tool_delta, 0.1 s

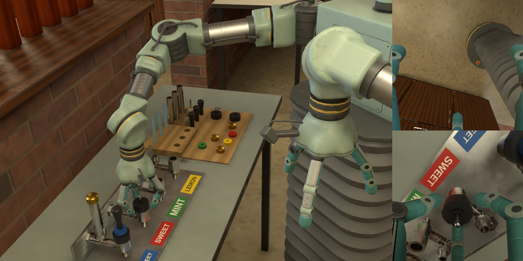R -192 759 933, 0 100 0, -99 0 13, 51, tips 0 -33 147, 29 17 147, -29 17 147. L 179 496 620, 0 100 0, -50 0 87, 142, tips 0 82 147, 71 -41 147, -71 -41 147. Base. Camera 849, -3 51 86, 100 6 0

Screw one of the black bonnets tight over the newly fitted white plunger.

R500499500500500500495t500504500i496497500m503498500 L500500500 B500500500
